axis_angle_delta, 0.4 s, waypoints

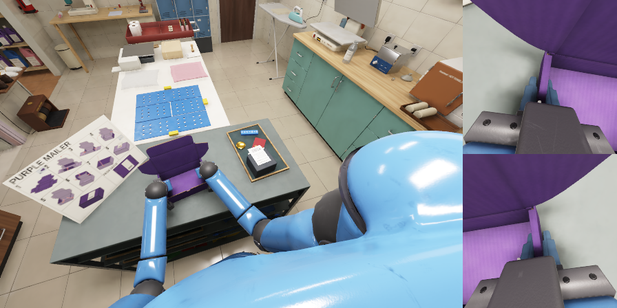R 594 -105 36, 58 -1 -82, 3 -100 3, 14. L 588 116 35, 57 5 -82, 2 -100 -4, 14. Base. Camera 96 -36 818, 55 -25 -80, -42 -91 0

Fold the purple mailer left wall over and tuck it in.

right position: -0.1 0.1 0.1; rotation: -0.98 0.09 -0.19 0.9; gripper: 1.1
left position: -0.1 0.1 0.1; rotation: 0.95 -0.32 -0.03 1.0; gripper: 1.0
base: 4.1 -9.3 5.0
